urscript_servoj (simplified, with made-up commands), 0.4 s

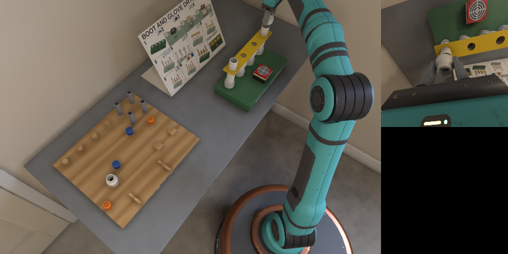R joints 31 17 74 0 88 -47, 723 -404 234, 0 0 -100, -27 96 0, 40. Base. Camera 156 432 989, 40 -30 -87, -60 -80 0
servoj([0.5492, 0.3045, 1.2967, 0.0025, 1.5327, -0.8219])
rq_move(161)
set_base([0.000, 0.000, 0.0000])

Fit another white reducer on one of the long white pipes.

servoj([0.5472, 0.3007, 1.3207, 0.0030, 1.5125, -0.8197])
rq_move(182)
set_base([0.000, 0.000, 0.0001])
